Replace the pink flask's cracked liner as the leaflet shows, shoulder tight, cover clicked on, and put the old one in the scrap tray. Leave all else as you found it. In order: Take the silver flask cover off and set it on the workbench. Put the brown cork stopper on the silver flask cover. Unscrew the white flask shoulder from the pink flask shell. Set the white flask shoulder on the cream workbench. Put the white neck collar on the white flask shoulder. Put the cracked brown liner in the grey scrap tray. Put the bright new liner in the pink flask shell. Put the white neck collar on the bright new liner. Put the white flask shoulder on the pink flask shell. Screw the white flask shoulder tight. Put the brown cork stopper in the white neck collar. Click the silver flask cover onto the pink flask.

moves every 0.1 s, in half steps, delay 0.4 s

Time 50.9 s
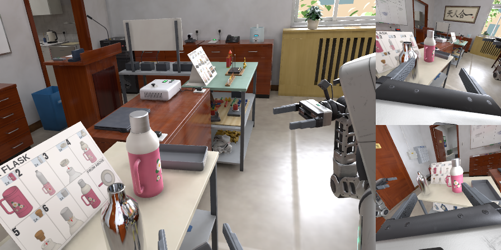C524 R565588452401508488488498599110e627656454 L494599350482507598598510517110e509666286

hold
R500498500 L500496500
R500490500e500490500 L500490500e500490500
R500478500e500478500 L500480500e503480500
R500470500e498470499 L500470500e503470500
R500462500e500462500 L500460500e500462500
R500452500e502452504 L500452500e494452501
R500448500e503448507 L500448500e491448499
R500452500e502452504 L500452500e494452498
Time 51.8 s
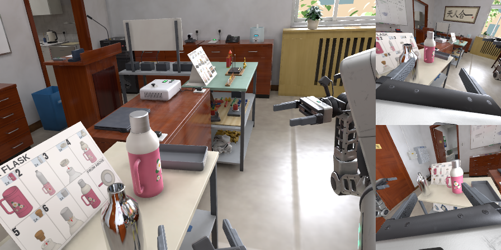C524 R565584452401508488488498599110e627652454 L494595350483507598598510517110e509662286

R500456500e502458501 L500458500e500458500
R500458500e500460500 L500460500e502460501
R500460500e500460500 L500458500e500460500
R500462500e498462499 L500460500e502462501
R500460500e498462499 L500460500e502460501
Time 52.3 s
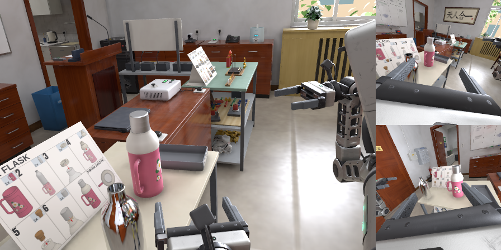C524 R565571452401508488488498599110e628638455 L494581350482507598598510517110e507649285

R500458500e500458500 L500460500e500460500
R500460500e500460500 L500462500e501462498
R500460500e500462500 L500460500e500460500
R500460500e500460500 L500458500e500458500
R500460500e500460500 L500460500e500460500
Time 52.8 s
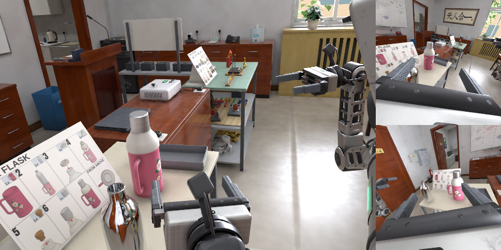C524 R565559452401508488488498599110e627627455 L494570350482507598598510517110e507637286

R500464500e500464497 L500464500e503464500
R500462500e498462499 L500462500e502462501
R500460500e500460500 L502460501e500460500
R500462500e500462500 L500462500e502462501
R500462500e500462500 L500462500e500462500
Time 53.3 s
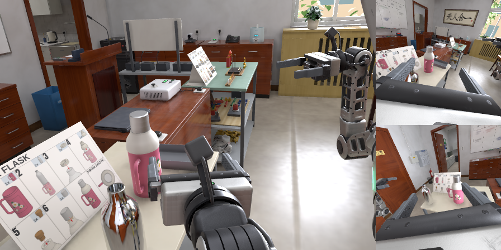C524 R565548452401508488488498599110e627616455 L494559350483507598598510517110e508626285

R500462500e500462500 L500462500e500462500
R500466500e498466496 L500466500e504466501
R500474500e496476492 L500474500e513474502
R500486500e497486493 L500486500e510486500
hold
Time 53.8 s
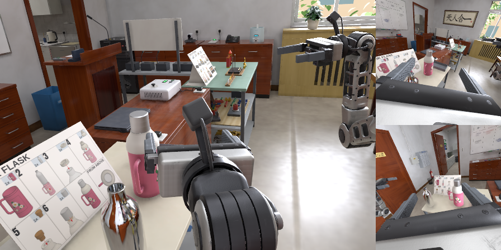C524 R565537452401508488488498599110e627605455 L494548350483507598598510517110e507615286

hold
R500498500
hold
hold
B500500499
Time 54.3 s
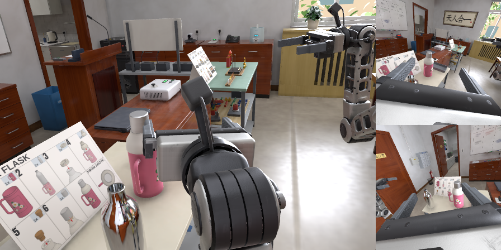C524 R565534452401508488488498599110e627602454 L494545350483507598598510517110e509612286

B500500493
B500500484
B500500474
R502500501 B500500464
L502498501 B500500455
B500500447
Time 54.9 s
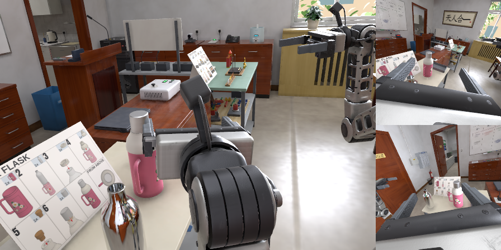C524 R568534453401508491490498600110e630602453 L494545353485507599598510514110e508612288

B500500439
R503500500 L499500502 B500500433
B500500429
B500500426
B500500423
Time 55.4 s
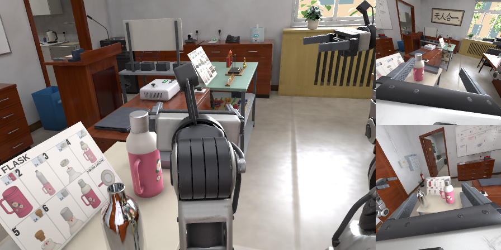C524 R589534457401508509509498600110e650602446 L499544372503507600599510496110e500612305

B500500421
B500500422
B500500424
L501500498 B500500427
B500500431
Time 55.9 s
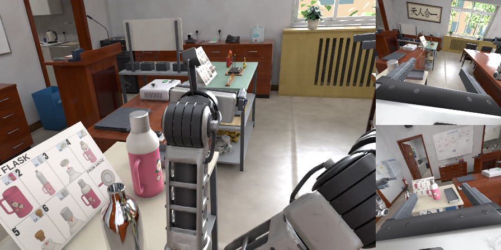C524 R624534455407508537537498593110e678602427 L512545400532507595594510468110e494612335

B500500436
B500500443
B500500450
B500500459
R499500502 B500500468
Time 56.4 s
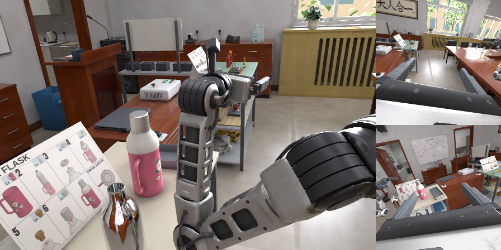C524 R654534444421508561561498579110e699602402 L532545421556507582582510443110e497612364

L497500500 B500500478
R497498500 B500500488
R496498502 L498500499 B503500496
B511500500
R500502503 B524500501
